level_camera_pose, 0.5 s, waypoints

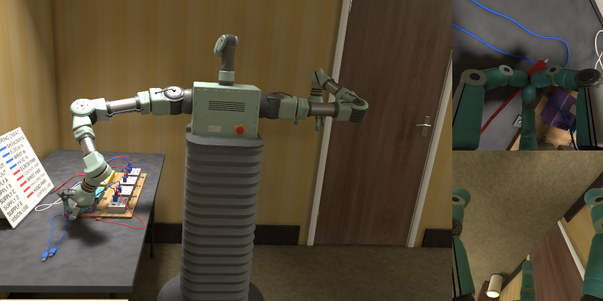R 462 351 1809, 0 100 0, -9 0 100, 142, tips 0 -82 147, 71 41 147, -71 41 147. L -551 666 1278, -50 86 13, -83 -52 22, 5, tips 0 13 131, 9 -3 133, -8 -3 133. Base. Camera 719, 2 27 96, 100 -7 0
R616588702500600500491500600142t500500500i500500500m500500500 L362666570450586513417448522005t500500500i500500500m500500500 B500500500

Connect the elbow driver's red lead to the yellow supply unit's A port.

L362659569450586514417448522000t500496498i490504493m510504493
